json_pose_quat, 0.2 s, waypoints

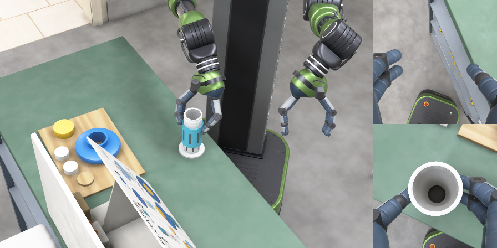R 532 -52 999, 54 -18 -82, -28 -96 2, 49, tips 0 -32 145, 12 33 147, -12 33 147. L 547 236 1071, 45 13 -88, 29 -96 0, 86, tips 0 52 145, 12 -51 147, -12 -51 147. Base. Camera 1631 163 2145, -68 -15 -72, -23 97 3
{"right": {"position": [0.532, -0.052, 0.999], "rotation": [0.053, 0.945, -0.129, 0.295], "gripper": 0.049, "thumb": [0.000, -0.032, 0.145], "index": [0.012, 0.033, 0.147], "middle": [-0.012, 0.033, 0.147]}, "left": {"position": [0.547, 0.236, 1.071], "rotation": [0.035, -0.960, -0.142, -0.238], "gripper": 0.086, "thumb": [0.000, 0.052, 0.145], "index": [0.012, -0.051, 0.147], "middle": [-0.012, -0.051, 0.147]}, "base": [0.000, 0.000, 0.000]}

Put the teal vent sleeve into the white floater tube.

{"right": {"position": [0.532, -0.053, 0.973], "rotation": [0.052, 0.945, -0.129, 0.296], "gripper": 0.034, "thumb": [0.000, -0.021, 0.142], "index": [0.012, 0.022, 0.145], "middle": [-0.012, 0.021, 0.145]}, "left": {"rotation": [0.036, -0.960, -0.139, -0.239], "gripper": 0.087, "thumb": [0.000, 0.053, 0.145], "index": [0.012, -0.052, 0.147], "middle": [-0.012, -0.052, 0.147]}, "base": [0.000, 0.000, 0.001]}
